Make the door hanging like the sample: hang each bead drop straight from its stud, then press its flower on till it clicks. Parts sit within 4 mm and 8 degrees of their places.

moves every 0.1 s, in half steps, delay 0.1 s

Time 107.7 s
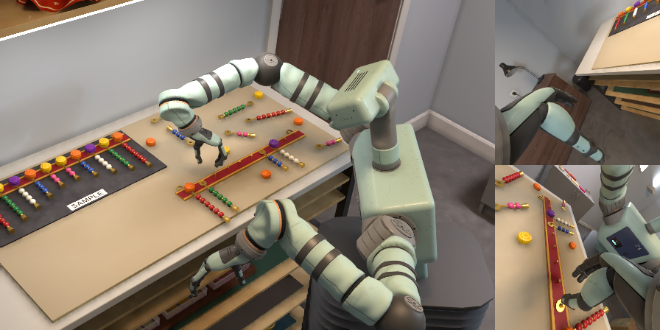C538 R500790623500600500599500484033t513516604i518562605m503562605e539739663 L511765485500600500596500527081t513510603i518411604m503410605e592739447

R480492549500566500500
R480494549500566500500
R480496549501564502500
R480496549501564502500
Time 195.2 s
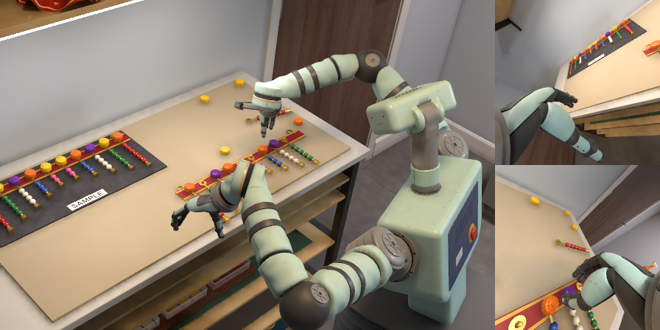C538 R542789665501600500522500597033t513516604i517562605m503562605e606727655 L499765526500600500597500475081t513510603i518411604m503410605e550739452

R513502622501436502500
R514510620500438503500
R512516608500444503500
R511520591501452502500
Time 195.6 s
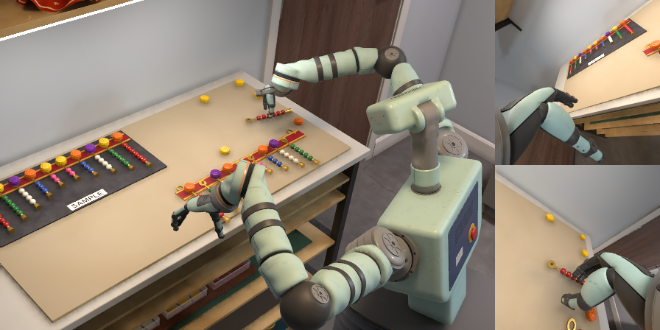C538 R545791694501600499470501595033t513516604i517562605m503562605e626733672 L499765526500600500597500475081t513510603i518411604m503410605e551739452

R508522568501464502500
R505520545501476502500
R503512520
hold
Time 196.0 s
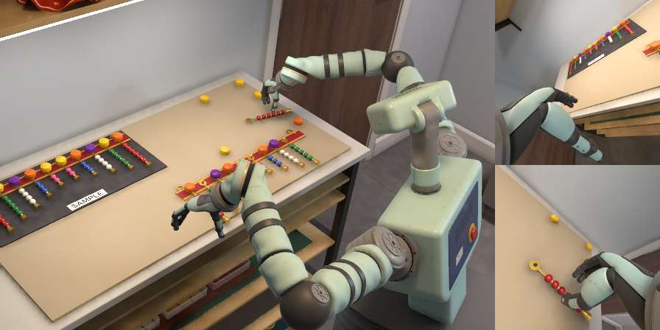C538 R546796705501600500452500588033t513516604i517562605m503562605e631737676 L499765526500600500597500475081t513510603i518411604m503410605e551739452

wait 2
R503498500
R502498499
R502498499498498501500
hold
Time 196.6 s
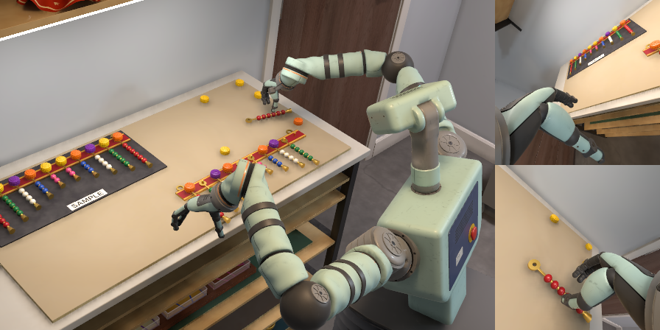C538 R546796705500600500451500587033t513516604i517562605m503562605e631738676 L499765526500600500597500475081t513510603i518411604m503410605e551739452

R503498498500500500500
hold
R502496499
R502508499t500505500i500495500m500496500
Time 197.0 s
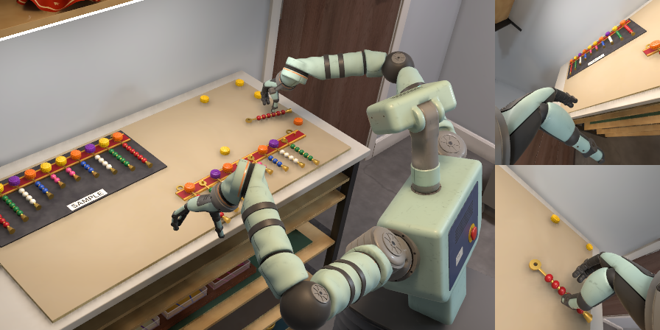C538 R546796705500600500451500587033t513516604i517562605m503562605e631738676 L499765526500600500597500475081t513510603i518411604m503410605e551739452

R503530498
R503538498t500505500i500495500m500496500
R502532499t500504500i500495500m500496500
R503520500t500504500i500495500m500496500
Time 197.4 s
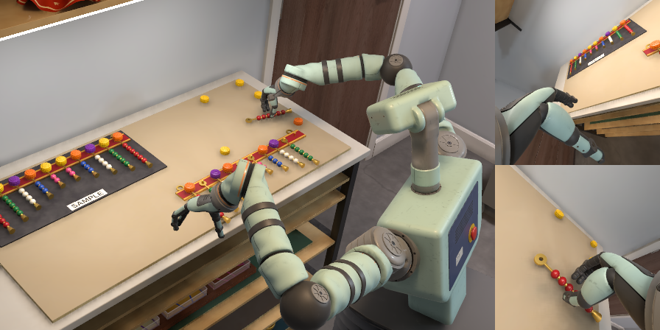C538 R546804705500600500451500587022t513522604i517556605m503557605e630741677 L499765526500600500597500475081t513510603i518411604m503410605e551739452

Rt500504500i500495500m500496500
Rt500504500i500495500m500496500
Rt500504500i500495500m500496500
Rt500504500m500496500
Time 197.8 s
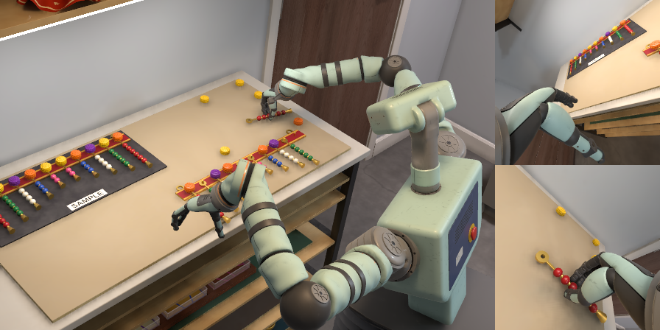C538 R546805705500600500451500587014t513525605i517551606m503552605e630742677 L499765526500600500597500475081t513510603i518411604m503410605e551739452

Rt500499500i501500500m500496501
R502498499t500504499i500496499m501500500
Rt500510497i500492498m500499499
Rt501517495i499489496m500497498
Rt502518494i499488496m500495498
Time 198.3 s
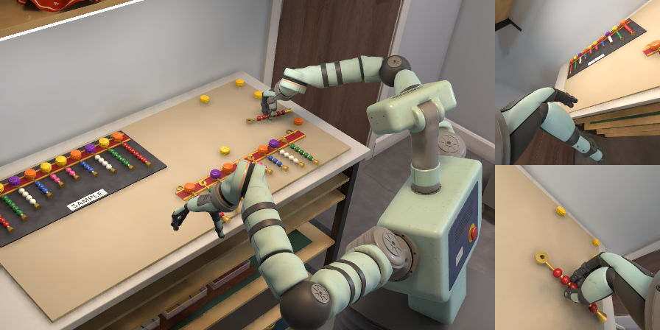C538 R546805705500600500451500587012t513526605i518550606m504551605e630742677 L499765526500600500597500475081t513510603i518411604m503410605e551739452

Ri499487495
R503484498500502500500m500495498
R505460496
R513448487500514500500
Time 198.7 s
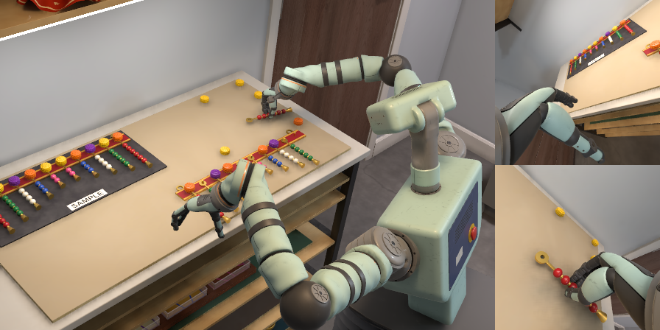C538 R546801704500600500452500588010t513527604i517550606m503551605e631740677 L499765526500600500597500475081t513510603i518411604m503410605e551739452

R530448471500532500500
R542460456500544500500
R547476447500552500500
R550486444500558500500
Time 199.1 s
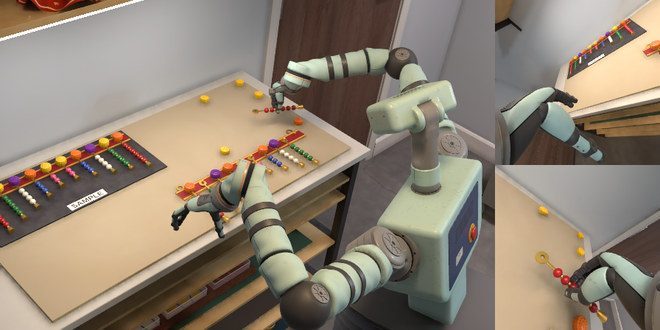C538 R554793696499600500481500598010t513527604i517550606m503551605e632732674 L499765525500600500597500476081t513510603i518411604m503410605e551739452

R550490444499558498500
R550494444500558497500
R552498443500558497500
R553502445499558498500
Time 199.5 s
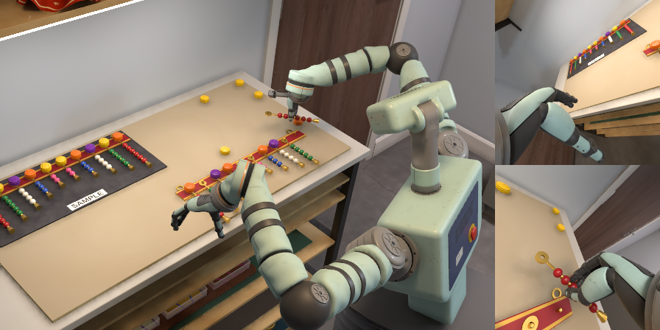C538 R563792685499600501520499598010t513527604i517550606m503551605e631728672 L499765526500600500597500476081t513510603i518411604m503410605e550739452

R553504445499558498500
R550506447499556498500
R544506452499550498500
R534510463499540498500
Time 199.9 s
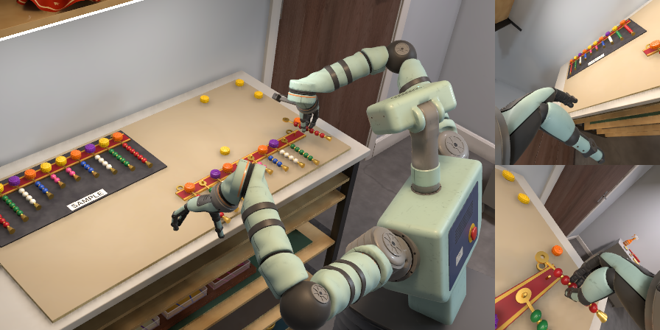C538 R574794672499600500562500579010t513527604i517550606m503551605e628726670 L499765526500600500597500475081t513510603i518411604m503410605e550739452

R526516474499528498500
R517516483499516498500
hold
hold
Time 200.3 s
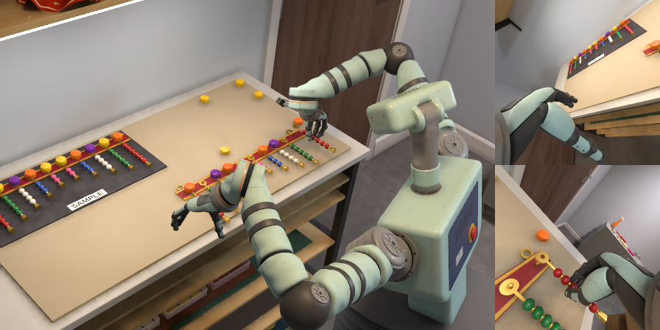C538 R578797668500600500572500569010t513527604i517550606m503551605e628728670 L499765526500600500597500475081t513510603i518411604m503410605e550739452

R503498500
hold
R502506499500502500500
R500518497
R502522496
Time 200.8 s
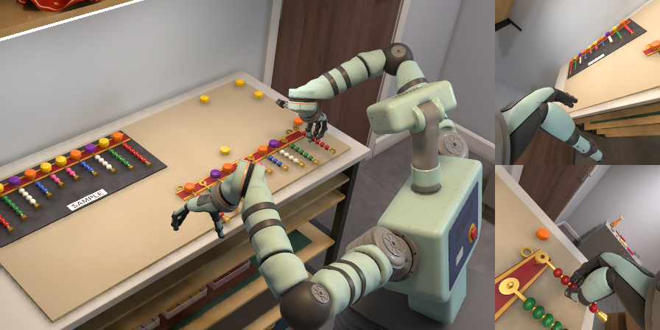C538 R578799668500600500573500569010t513527604i517550606m503551605e626730671 L499765525500600500597500475081t513510603i518411604m503410605e551739452

R504514499
R506506501
R505502503
R502500503
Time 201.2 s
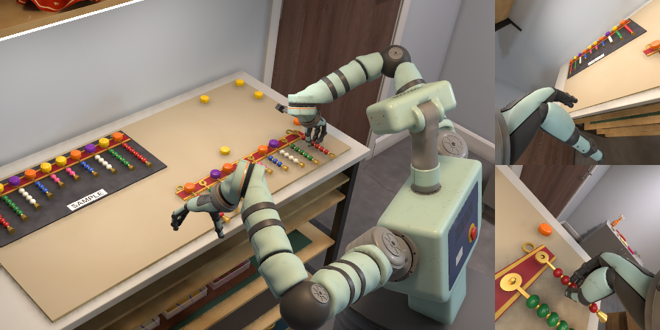C538 R578802668500600500573500569010t513527604i517550606m503551605e626731671 L499765526500600500597500475081t513510603i518411604m503410605e551739452

R501500502
R500502500
R502504499
R503506498
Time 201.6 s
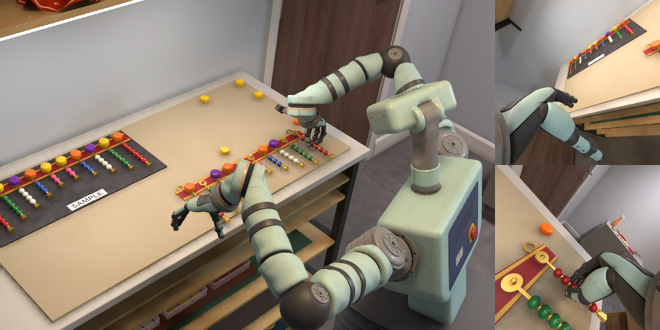C538 R578803668500600500573500569010t513527604i517550606m503551605e626732671 L499765526500600500597500475081t513510603i518411604m503410605e551739452

R504506499
R503506500
hold
hold
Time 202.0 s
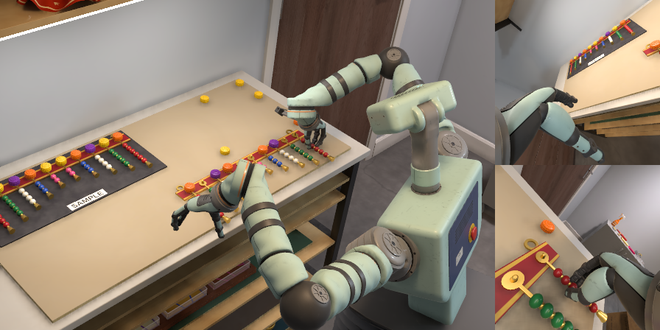C538 R578805668500600500573500569010t513527604i517550606m503551605e626733672 L499765526500600500597500475081t513510603i518411604m503410605e551739452

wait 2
Rt502513496i500490496
R503498500t501504499i500497499m500499499
Rt500499500i500501500m500501500
Rt500499500i499501500m500502500
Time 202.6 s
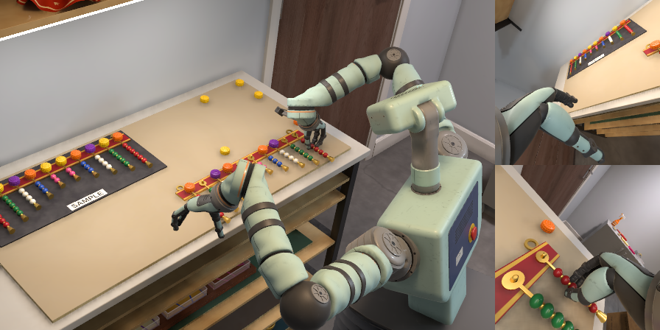C538 R578805668500600500573500569013t513526605i518550606m503551605e626733672 L499765526500600500597500475081t513510603i518411604m503410605e551739452

Rt500499500i500502500m500502500
R503492500t500498500i500502500m500503500
R501472502t500495500i500507500m500505500
R499452508500496500500t500490499i500512499m500510500
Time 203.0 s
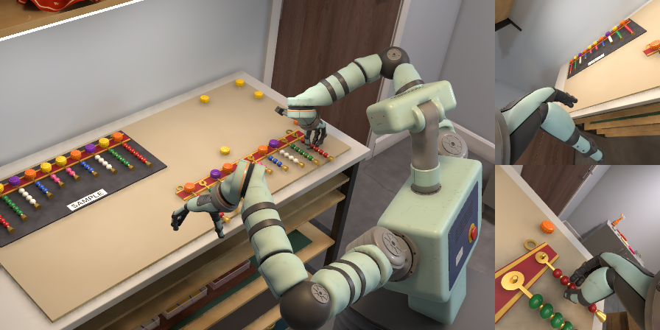C538 R578802668500600500573500569019t513523605i517554606m503555605e626731671 L499765526500600500597500475081t513510603i518411604m503410605e550739452

R492444532500484500500t500486499i500515499m500514500
R486446560500472500500t500489500
R479464583500460500500
R477484596500454500500
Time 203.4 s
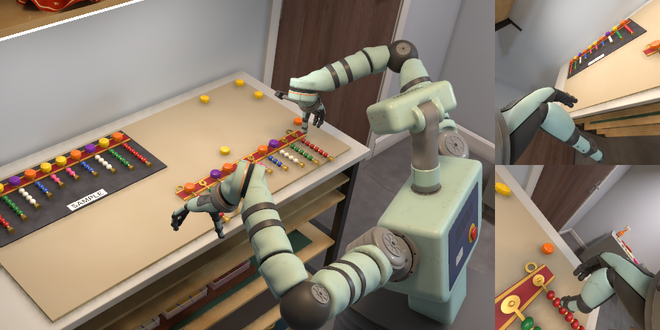C538 R574792680500600500557500582045t513510604i517568605m503568605e631726671 L499765525500600500597500475081t513510603i518411604m503410605e551739452

R477500593501456502500
R480512580501462502500
R487518557501472502500
R492520535501482502500
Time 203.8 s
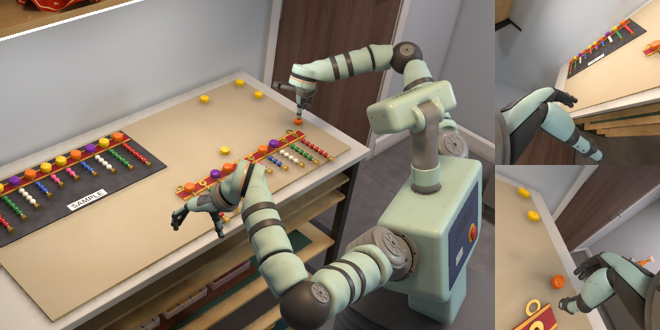C538 R570794698501600499532500595047t513509605i517569605m503569605e635730674 L499765526500600500597500475081t513510603i518411604m503410605e551739452

R497512518501490502500
hold
hold
hold
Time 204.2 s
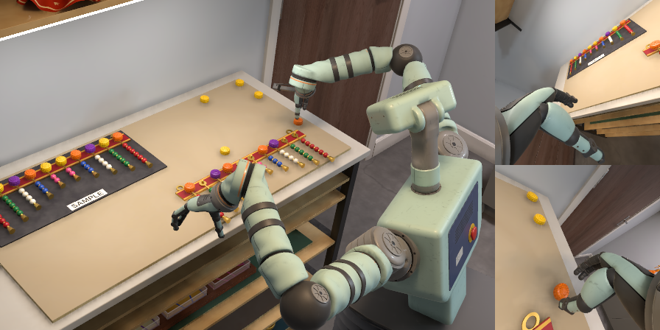C538 R569796700500600500528500596047t513509605i517569605m503569605e635731675 L499765526500600500597500475081t513510603i518411604m503410605e551739452

R500520497t500506500i500495500m500495500
R500540497
R502538499i500495500m500495500
R502526499t500504500i500495500m500495500
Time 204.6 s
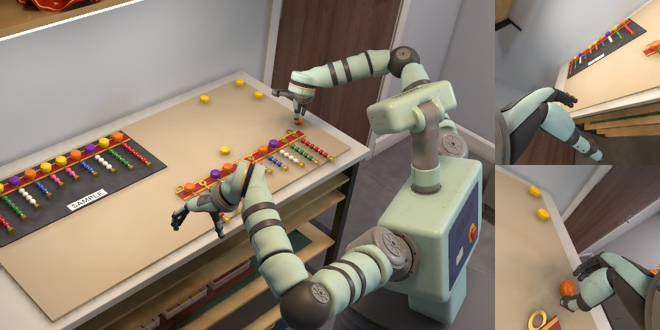C538 R569803700500600500528500596037t513514605i517564605m503564605e633734675 L499765526500600500597500475081t513510603i518411604m503410605e550739452

R503512498t500504500m500495500
Rt500504500i500496500m500495500
Rt500505500i500496500m500495500
Rt500505500i500496500m500495500
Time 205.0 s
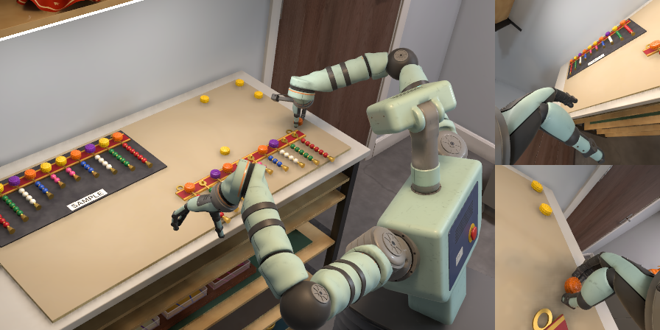C538 R569805699500600500528500596027t513519605i517559605m503558605e633735676 L499765526500600500597500475081t513510603i518411604m503410605e551739452

Rt500505500i500496500m500495500
Rt500501500i501500500m501500500
Rt500506498i500498499m501499499
Rt500510498i500496499m500498499
